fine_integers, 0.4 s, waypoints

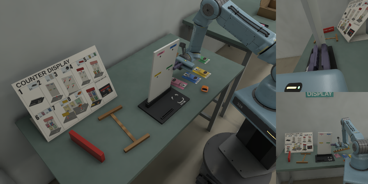R 370 -364 171, 92 37 9, 37 -93 1, 7. Base. Camera 897 359 850, -29 -65 -70, -91 41 0
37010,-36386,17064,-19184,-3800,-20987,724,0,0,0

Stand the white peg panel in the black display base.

37538,-36256,16356,-19795,-3903,-20504,13,-19,-7,-3
